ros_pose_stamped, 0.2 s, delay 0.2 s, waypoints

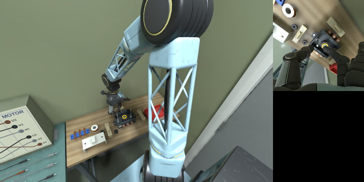R 522 -49 993, 1 1 -100, 46 -89 0, 28, tips 0 -27 176, 30 124 157, 0 25 178, -30 125 157. Camera 8 153 1648, 61 -44 -66, -59 -81 0
pose: {position: {x: 0.5225, y: -0.0491, z: 0.9932}, orientation: {x: -0.972, y: -0.236, z: -0.006, w: 0.002}}
gripper: {position: 0.0283}
thumb: {thumb_x: 0.0000, thumb_y: -0.0267, thumb_z: 0.1759}
index: {index_x: 0.0303, index_y: 0.1242, index_z: 0.1569}
middle: {middle_x: 0.0000, middle_y: 0.0249, middle_z: 0.1780}
ring: {ring_x: -0.0303, ring_y: 0.1246, ring_z: 0.1569}

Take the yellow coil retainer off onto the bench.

pose: {position: {x: 0.5090, y: -0.0982, z: 0.9769}, orientation: {x: -0.986, y: -0.166, z: -0.002, w: -0.001}}
gripper: {position: 0.0291}
thumb: {thumb_x: 0.0000, thumb_y: -0.0266, thumb_z: 0.1760}
index: {index_x: 0.0303, index_y: 0.1243, index_z: 0.1569}
middle: {middle_x: 0.0000, middle_y: 0.0247, middle_z: 0.1780}
ring: {ring_x: -0.0303, ring_y: 0.1249, ring_z: 0.1567}
